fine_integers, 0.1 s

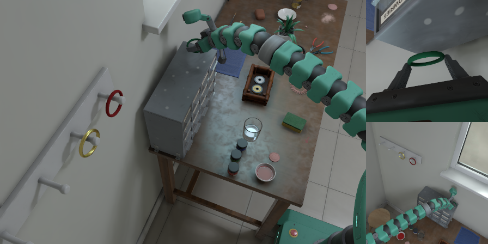R 889 -370 1108, 69 -28 -67, 37 93 0, 78. Camera 534 576 2069, 23 -50 -84, -92 -38 -2
88870,-37013,110793,4404,22667,-1955,7762

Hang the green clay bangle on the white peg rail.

88401,-37013,112515,4413,22686,-1947,7505
